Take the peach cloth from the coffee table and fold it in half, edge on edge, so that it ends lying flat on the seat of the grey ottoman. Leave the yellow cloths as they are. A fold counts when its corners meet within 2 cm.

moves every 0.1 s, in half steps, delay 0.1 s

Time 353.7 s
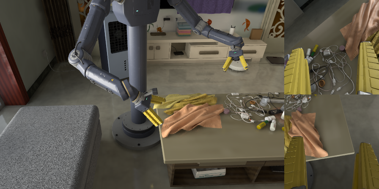C533 R526669459577564506484529406110e417617511 L662665572476551418415530543110e621624686

hold
E509492
E530473
E552455
E559449
E544462
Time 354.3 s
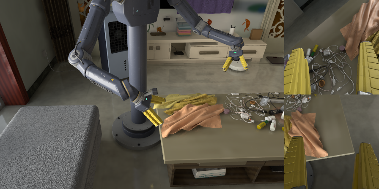C533 R526669459577564506484528406110e417617511 L662665572476551418415530543110e621624686

hold
hold
hold
hold
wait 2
R510536520494498500460
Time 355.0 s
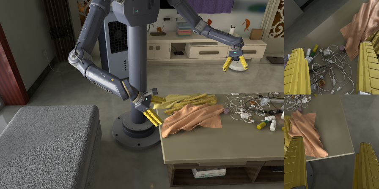C533 R526669459577564506484528406110e417617511 L662665572476551418415530543110e621624686

R519574541487498500460
R524590551485498501460
R522586550485498501500
R522586550485498501500
R522586550485498501460
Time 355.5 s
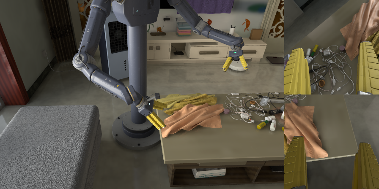C533 R531686469577564501486519403104e420626519 L662665572476551418415530543110e621624686

R523586549485498501460
R523586549484498503460
R523586549484498503460
R520580545485498501500
R511550529
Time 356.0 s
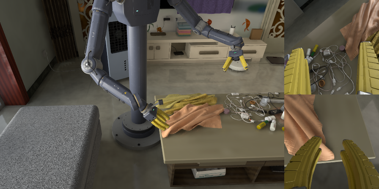C533 R537710482576565494488504401039e427637531 L662665572476551418415530543110e621624686

R505516510496500501500
hold
R500500500
R500504500
R512520502
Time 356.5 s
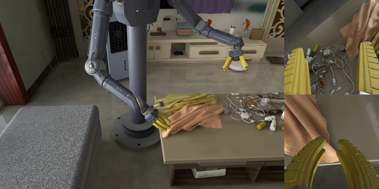C533 R539716486576564491489500401027e430640535 L662665572476551418415530543110e621624686

R524538504e545516516
R528544506502502501500
R521542505
R512538502500500500500
R499534502
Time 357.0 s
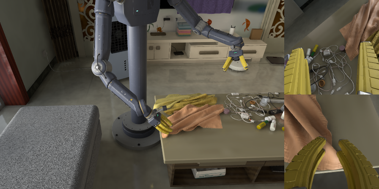C533 R544725487576564491488501401027e440643538 L662665572476551418415530543110e621624686

R483520500
R466508499
R456506499
R460506500
R474504501
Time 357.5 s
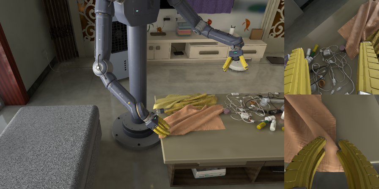C533 R539729487576564491488500401027e439644539 L662665572476551418415530543110e621624686

hold
hold
hold
hold
R497480501
